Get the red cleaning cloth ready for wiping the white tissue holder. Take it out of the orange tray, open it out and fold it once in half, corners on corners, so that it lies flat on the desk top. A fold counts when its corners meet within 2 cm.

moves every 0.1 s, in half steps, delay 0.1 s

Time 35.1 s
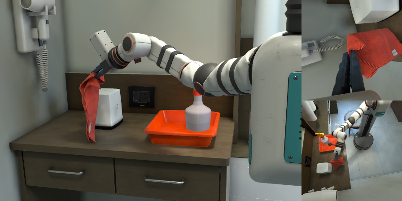C513 R453548553435549558551585485005e537540479

hold
hold
R484466501503504511500
R467436503507508522500
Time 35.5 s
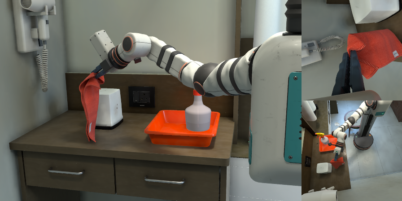C513 R452545554434547559548586485005e536539479

R456440502510510528500
R449460503512510529500
R444476509512508529500
R444488509512508529500
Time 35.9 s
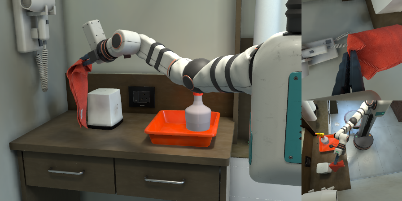C513 R440536555431529566529595489005e527535475

R463496501509506518500
hold
hold
hold
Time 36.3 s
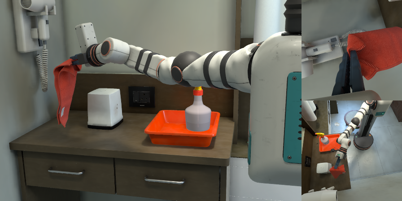C513 R435536556431521569521597492005e523532473

hold
hold
R501496494
R504496493
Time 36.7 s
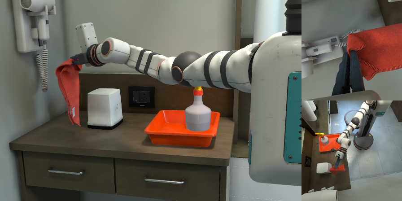C513 R435536556431521569521597492005e523532473

R504496493
hold
hold
hold
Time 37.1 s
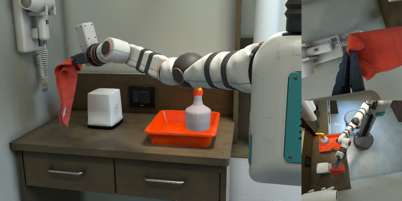C513 R436536556431521569521597492005e523533474

hold
hold
hold
hold
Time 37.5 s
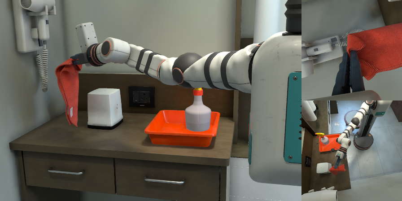C513 R435536556431521569521597492005e523533474

hold
hold
hold
hold
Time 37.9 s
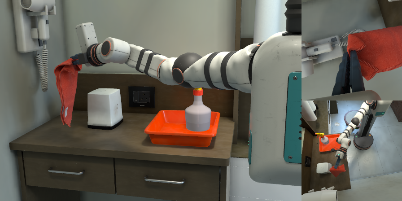C513 R435536556431521569521597492005e523533474

hold
hold
hold
hold
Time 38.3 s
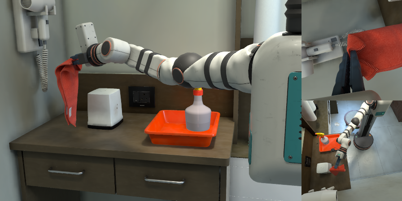C513 R435536556431521569521597492005e523533474

hold
hold
hold
hold
